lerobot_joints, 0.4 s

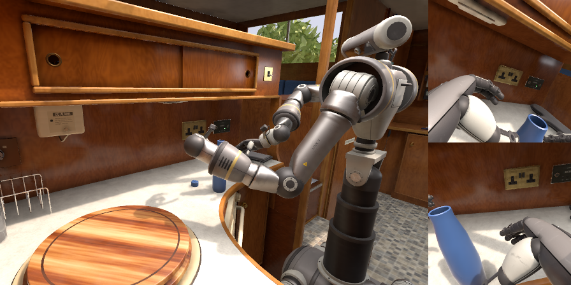R joints 87 -6 -121 100 -164 68 -8, 447 237 1035, 20 72 -67, 97 -26 0, 81, tips 13 -10 103, 18 89 104, 3 90 105, -11 90 102, -24 88 86. L joints 11 28 33 88 92 -83 0, 493 373 1100, 14 -91 -39, -98 -6 -19, 52, tips 13 -7 105, 20 -72 105, 6 -72 106, -9 -34 55, -18 -33 50. Torso joints 351. Camera -211 991 1345, 71 -66 -25, -67 -74 4
{"right_j1.pos": 87.3, "right_j2.pos": -6.4, "right_j3.pos": -120.6, "right_j4.pos": 100.2, "right_j5.pos": -164.0, "right_j6.pos": 67.7, "right_j7.pos": -7.5, "right_grip.pos": 100, "right_thumb_x.pos": 12.6, "right_thumb_y.pos": -10.4, "right_thumb_z.pos": 103.3, "right_index_x.pos": 17.7, "right_index_y.pos": 89.0, "right_index_z.pos": 104.3, "right_middle_x.pos": 3.3, "right_middle_y.pos": 89.6, "right_middle_z.pos": 105.3, "right_ring_x.pos": -10.5, "right_ring_y.pos": 89.9, "right_ring_z.pos": 102.2, "right_little_x.pos": -23.7, "right_little_y.pos": 87.9, "right_little_z.pos": 85.8, "left_j1.pos": 11.3, "left_j2.pos": 27.7, "left_j3.pos": 33.0, "left_j4.pos": 87.7, "left_j5.pos": 92.1, "left_j6.pos": -82.6, "left_j7.pos": 0.4, "left_grip.pos": 65, "left_thumb_x.pos": 12.6, "left_thumb_y.pos": -7.0, "left_thumb_z.pos": 104.8, "left_index_x.pos": 20.4, "left_index_y.pos": -72.3, "left_index_z.pos": 105.2, "left_middle_x.pos": 5.7, "left_middle_y.pos": -72.0, "left_middle_z.pos": 105.6, "left_ring_x.pos": -8.7, "left_ring_y.pos": -34.1, "left_ring_z.pos": 55.1, "left_little_x.pos": -18.2, "left_little_y.pos": -33.0, "left_little_z.pos": 49.5, "t1.pos": 351.0}

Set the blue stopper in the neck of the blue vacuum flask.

{"right_j1.pos": 87.3, "right_j2.pos": -6.4, "right_j3.pos": -120.6, "right_j4.pos": 100.2, "right_j5.pos": -164.0, "right_j6.pos": 67.7, "right_j7.pos": -7.5, "right_grip.pos": 100, "right_thumb_x.pos": 12.5, "right_thumb_y.pos": -10.3, "right_thumb_z.pos": 103.3, "right_index_x.pos": 17.8, "right_index_y.pos": 89.0, "right_index_z.pos": 104.3, "right_middle_x.pos": 3.3, "right_middle_y.pos": 89.6, "right_middle_z.pos": 105.3, "right_ring_x.pos": -10.6, "right_ring_y.pos": 89.9, "right_ring_z.pos": 102.2, "right_little_x.pos": -23.7, "right_little_y.pos": 87.8, "right_little_z.pos": 85.8, "left_j1.pos": 18.8, "left_j2.pos": 32.4, "left_j3.pos": 24.9, "left_j4.pos": 76.3, "left_j5.pos": 90.3, "left_j6.pos": -87.5, "left_j7.pos": -17.5, "left_grip.pos": 65, "left_thumb_x.pos": 12.6, "left_thumb_y.pos": -6.9, "left_thumb_z.pos": 104.8, "left_index_x.pos": 20.4, "left_index_y.pos": -72.5, "left_index_z.pos": 105.2, "left_middle_x.pos": 5.7, "left_middle_y.pos": -72.2, "left_middle_z.pos": 105.6, "left_ring_x.pos": -8.8, "left_ring_y.pos": -33.4, "left_ring_z.pos": 55.3, "left_little_x.pos": -18.0, "left_little_y.pos": -33.0, "left_little_z.pos": 49.6, "t1.pos": 351.0}
